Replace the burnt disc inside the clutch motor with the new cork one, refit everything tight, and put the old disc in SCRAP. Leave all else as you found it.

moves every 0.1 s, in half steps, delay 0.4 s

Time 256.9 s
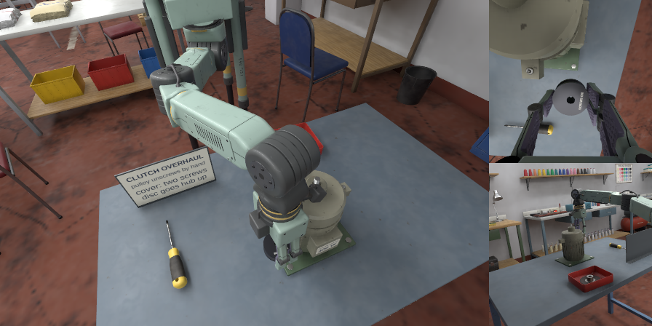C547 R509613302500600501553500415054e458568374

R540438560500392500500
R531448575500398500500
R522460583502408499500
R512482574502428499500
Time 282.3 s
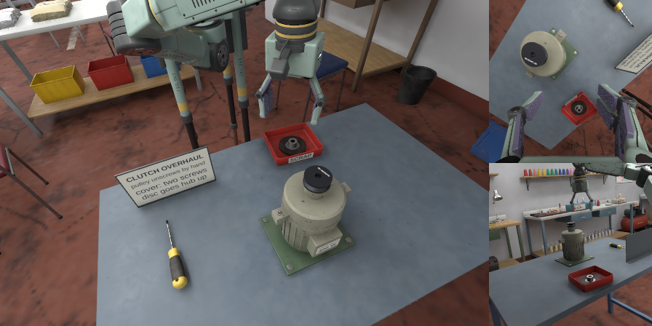C547 R517574352500600500410500544090e439541389

hold
hold
hold
hold
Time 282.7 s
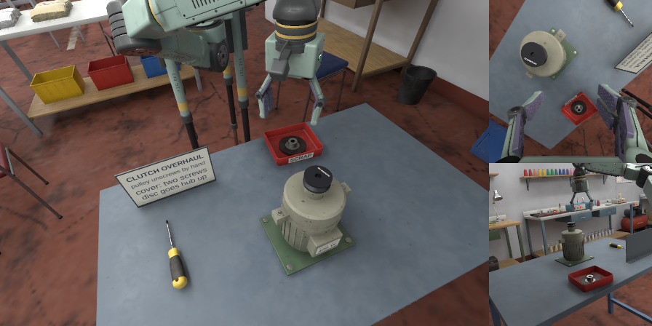C547 R517574352500600500410500544090e440541389

hold
hold
hold
hold
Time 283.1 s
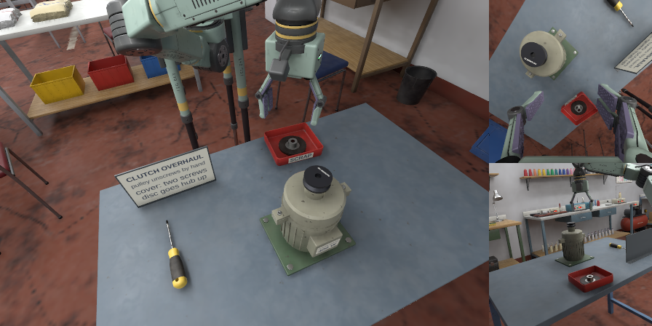C547 R517574352500600500410500544090e440541389

done
